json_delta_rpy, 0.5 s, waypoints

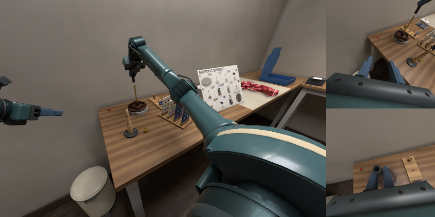R 706 -422 1113, 64 -16 -75, -25 -97 0, 15. L 669 -24 1041, 40 -72 -57, -87 -49 0, 45. Base. Head -45 31. Camera 93 -64 1282, 61 -61 -51, -71 -70 0

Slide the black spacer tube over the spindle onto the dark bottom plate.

{"right": {"position": {"x": -1.2, "y": -2.2, "z": -77.5}, "rotation": {"roll": 0.1, "pitch": 0.1, "yaw": 0.3}, "grip": 0.00}, "left": {"position": {"x": 0.2, "y": 0.0, "z": -0.3}}, "base": {"forward": 0.0, "left": -0.3, "turn_left": 0.0}, "head": {"pan": 0.1, "tilt": 0.0}}
